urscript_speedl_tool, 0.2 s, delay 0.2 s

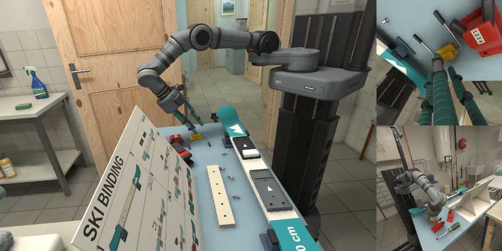R 6 415 814, 57 82 10, -81 58 -14, 38. Base. Camera 471, -3 45 89, 100 7 0

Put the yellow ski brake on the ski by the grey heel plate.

speedl(in_tool([-0.001, 0.020, 0.025, 0.00, 0.00, 0.00]), a=5)
rq_move(180)
set_base([0.000, 0.000, 0.00])
